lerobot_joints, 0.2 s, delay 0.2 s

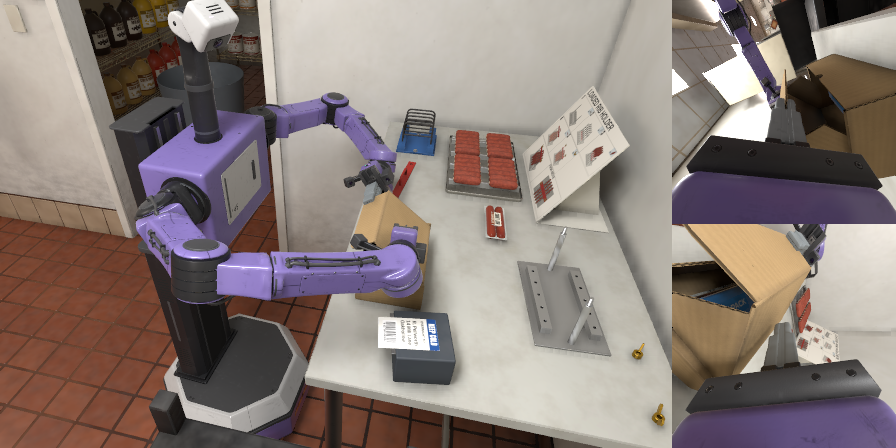R joints 114 46 60 81 21 -73 21, 569 -99 151, -5 94 -34, -1 34 94, 0. L joints 83 63 90 117 11 -38 -33, 460 30 139, 6 -100 0, 55 3 -83, 2. Torso joints 654. Base. Camera 642 -905 774, -22 77 -60, 96 28 1
{"right_j1.pos": 114.0, "right_j2.pos": 45.6, "right_j3.pos": 60.1, "right_j4.pos": 81.2, "right_j5.pos": 21.1, "right_j6.pos": -73.1, "right_j7.pos": 20.7, "right_grip.pos": 0, "left_j1.pos": 82.9, "left_j2.pos": 62.7, "left_j3.pos": 89.5, "left_j4.pos": 116.6, "left_j5.pos": 11.1, "left_j6.pos": -37.8, "left_j7.pos": -32.8, "left_grip.pos": 2, "t1.pos": 653.6, "forward.pos": 0.0, "left.pos": 0.0, "turn_left.pos": 0.0}

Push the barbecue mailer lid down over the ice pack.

{"right_j1.pos": 113.9, "right_j2.pos": 47.3, "right_j3.pos": 59.4, "right_j4.pos": 84.4, "right_j5.pos": 20.0, "right_j6.pos": -71.0, "right_j7.pos": 18.9, "right_grip.pos": 0, "left_j1.pos": 86.3, "left_j2.pos": 64.4, "left_j3.pos": 85.4, "left_j4.pos": 119.8, "left_j5.pos": 14.2, "left_j6.pos": -36.5, "left_j7.pos": -19.8, "left_grip.pos": 44, "t1.pos": 653.6, "forward.pos": 0.0, "left.pos": 0.0, "turn_left.pos": 0.0}
